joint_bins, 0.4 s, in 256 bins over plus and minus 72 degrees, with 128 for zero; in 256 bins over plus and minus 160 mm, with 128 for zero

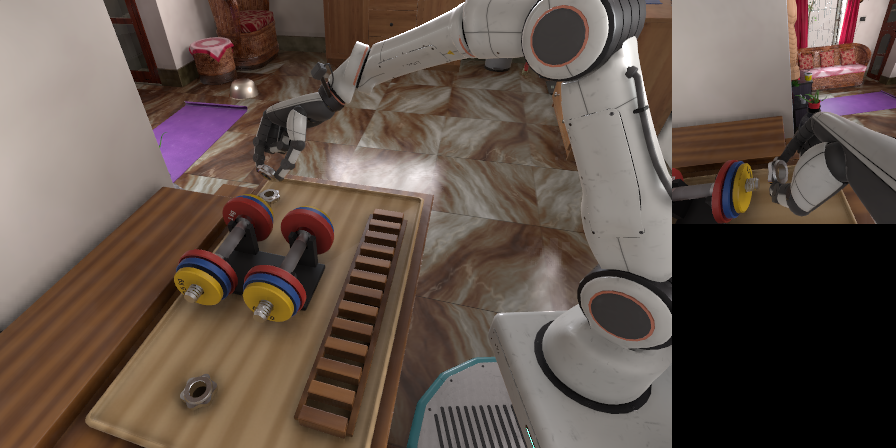R joints 53 26 89 44 56 -51, 621 -407 140, 38 50 -78, 78 -62 -2, 22, tips 19 36 176, 22 94 177, 9 64 89, -14 61 79, -31 60 72. Torso joints 362. Base. Camera 463 332 596, 2 -76 -65, -100 1 -4

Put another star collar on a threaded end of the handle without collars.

133 142 122 144 155 95 13 128 128 128 128 128 128 128 128 128 128 128 128 128 128 128 128 128 128 128
